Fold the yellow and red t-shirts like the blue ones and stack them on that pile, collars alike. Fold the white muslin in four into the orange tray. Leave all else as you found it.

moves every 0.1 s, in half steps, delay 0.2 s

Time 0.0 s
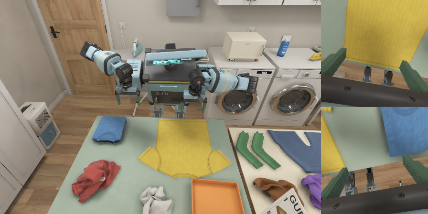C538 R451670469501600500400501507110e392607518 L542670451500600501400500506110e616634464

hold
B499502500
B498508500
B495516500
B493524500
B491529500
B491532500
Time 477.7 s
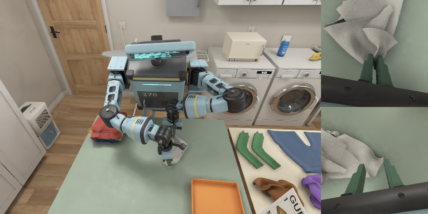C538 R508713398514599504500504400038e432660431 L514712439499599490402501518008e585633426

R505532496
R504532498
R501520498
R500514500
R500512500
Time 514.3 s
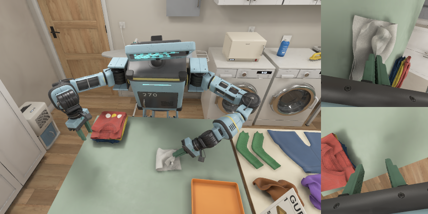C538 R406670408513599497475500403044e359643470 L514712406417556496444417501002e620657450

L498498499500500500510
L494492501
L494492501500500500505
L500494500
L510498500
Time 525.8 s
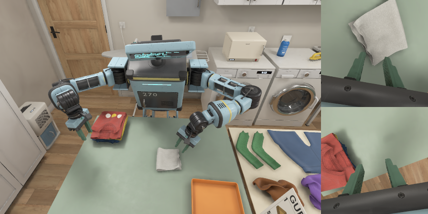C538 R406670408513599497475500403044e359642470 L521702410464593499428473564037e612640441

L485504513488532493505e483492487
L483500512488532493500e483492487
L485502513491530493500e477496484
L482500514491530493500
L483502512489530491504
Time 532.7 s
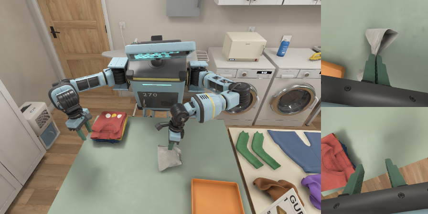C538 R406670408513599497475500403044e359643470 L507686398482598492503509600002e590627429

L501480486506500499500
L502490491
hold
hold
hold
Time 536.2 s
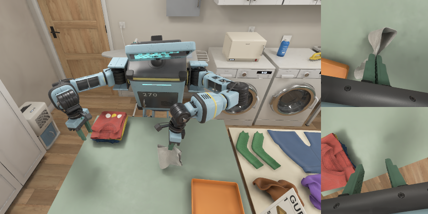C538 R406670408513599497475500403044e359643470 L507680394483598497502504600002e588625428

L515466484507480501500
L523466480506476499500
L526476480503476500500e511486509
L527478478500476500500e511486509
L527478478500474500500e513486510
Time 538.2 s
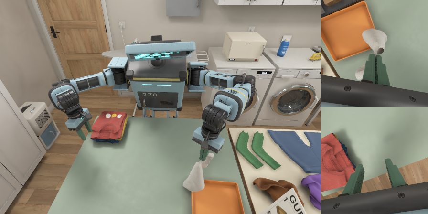C538 R406670408513599497475500403044e359643470 L541667367490598486421500561002e596619434

L545500464498472499500
L545500464501472498500e489500494
L545500464501472498500e486496495
L548500467498472496500
L549502470496474495500
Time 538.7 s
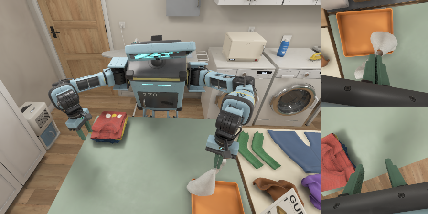C538 R406670408513599497475500403044e359643470 L554667358495599484408501538002e596620434

L550504471498476496500
L549504470498478496500
L546508473499482494500
L539510479499486494500
L527514488499492494500
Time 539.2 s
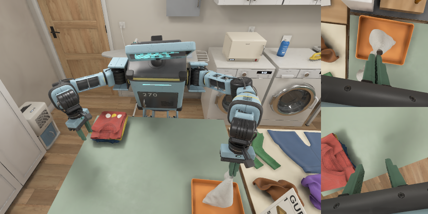C538 R406670408513599497475500403044e359643470 L567668349502598482401505516002e593621432

L516514492498498496500
L508508496
hold
hold
hold
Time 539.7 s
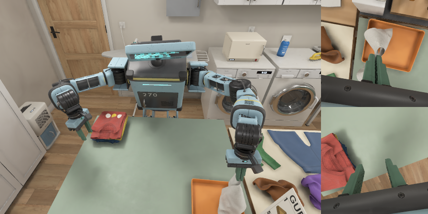C538 R406670408513599497475500403044e359643470 L572670347506598482401508512002e592623431

hold
hold
hold
hold
hold
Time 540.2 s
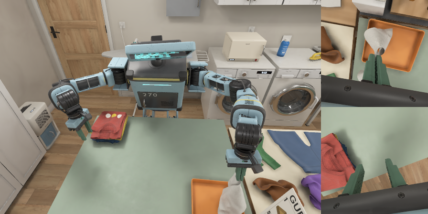C538 R406670408513599497475500403044e359643470 L572670347506598482401508512002e592623431

hold
hold
hold
hold
L495476506
L490454513500500503500e501472511
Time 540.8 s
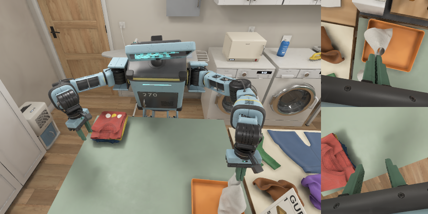C538 R406670408513599497475500403044e359643470 L572670347506598482401508512002e592623431

L484452518
L478466518500500503500
L475472519
L474472520500500503500
L465480526
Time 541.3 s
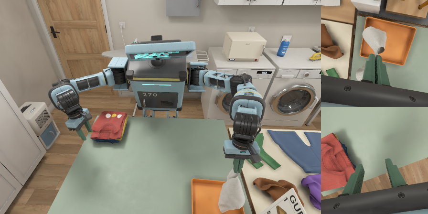C538 R406670408513599497475500403044e359643470 L568661351504598482401506512002e592618433

L455488529500500503500
L451492530
L453492532
L453492532500500503500e499486504
L451492530e496484505
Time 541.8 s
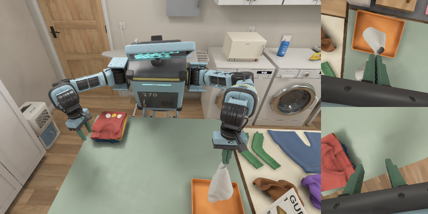C538 R406670408513599497475500403044e359643470 L558657358502598482401505512002e594615434

L444496533e492488501
L437498532500500503500e487490497
L433500531e482490497
L432498533500498503500e479490494
L433502534e478492493
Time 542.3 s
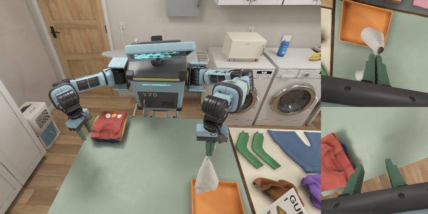C538 R406670408513599497475500403044e359643470 L543655366501598482401503512002e592612435

L433502534502500504500e476490494
L432500533
L432500533500500503500
L433498534
L434500533500500503500
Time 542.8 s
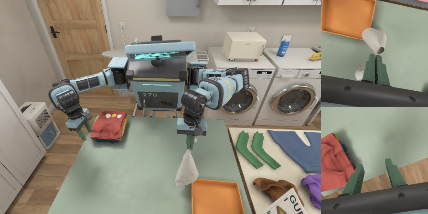C538 R406670408513599497475500403044e359643470 L524655375499599483401501511002e586609434

L435500528e462488493
L436502524e458486495
L437502522
L439504524
L439502524
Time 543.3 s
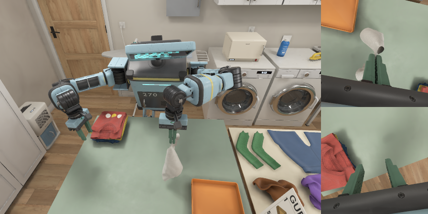C538 R406670408513599497475500403044e359643470 L507656383498599483401500511002e576606432

L437502522
L438502521
L437504522e449492501
L434508523
L436508521
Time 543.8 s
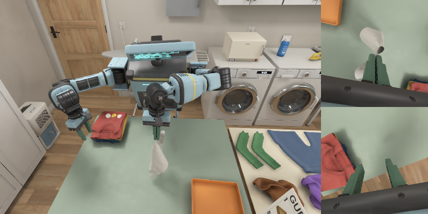C538 R406670408513599497475500403044e359643470 L490656389498599483401500511002e564606430

L452508516
L471508511499500502500
L488504506
L496502502
hold
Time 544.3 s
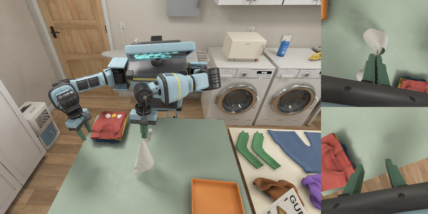C538 R406670408513599497475500403044e359643470 L478659393498598483401499511002e552606429

hold
hold
hold
hold
hold
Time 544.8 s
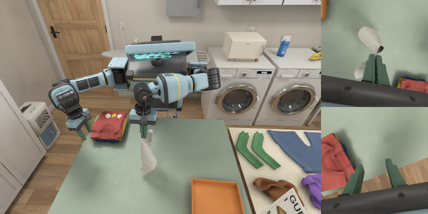C538 R406670408513599497475500403044e359643470 L477659393497598483401499511002e552606429

hold
hold
hold
hold
hold
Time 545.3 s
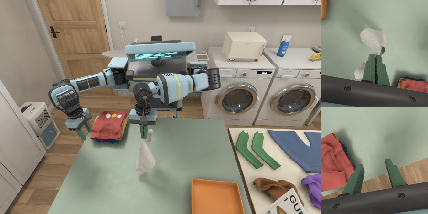C538 R406670408513599497475500403044e359643470 L477659393497598483401499511002e552606429

hold
hold
hold
hold
hold
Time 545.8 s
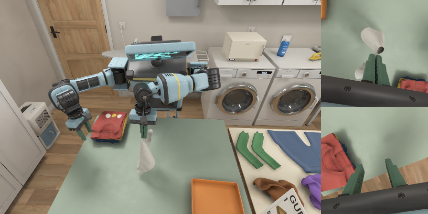C538 R406670408513599497475500403044e359643470 L477659393497598483401499511002e552606429

hold
hold
hold
hold
hold
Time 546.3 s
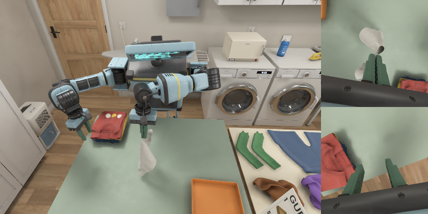C538 R406670408513599497475500403044e359643470 L477659393497598483401499511002e552606429

hold
hold
hold
hold
hold
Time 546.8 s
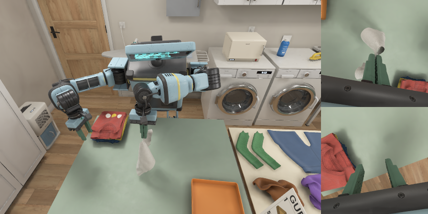C538 R406670408513599497475500403044e359643470 L477659393497598483401499511002e552606429

hold
hold
hold
hold
hold
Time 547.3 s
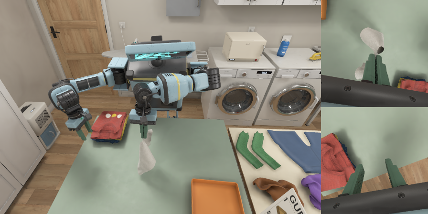C538 R406670408513599497475500403044e359643470 L477659393497598483401499511002e552606429

hold
hold
hold
hold
hold
